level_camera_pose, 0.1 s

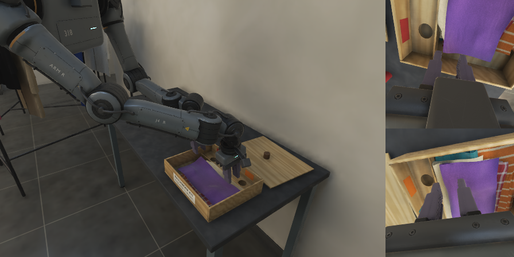R 142 548 646, 13 99 9, -83 16 -54, 28. L 30 547 819, 13 99 8, -83 15 -54, 28. Base. Camera 1402, 0 48 88, 100 -1 0
R535637411513599509417516446028 L507637455513599508417515446028 B500500500

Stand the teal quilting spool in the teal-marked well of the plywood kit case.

R532636409509599506417511445028 L503635453509599506417511445028
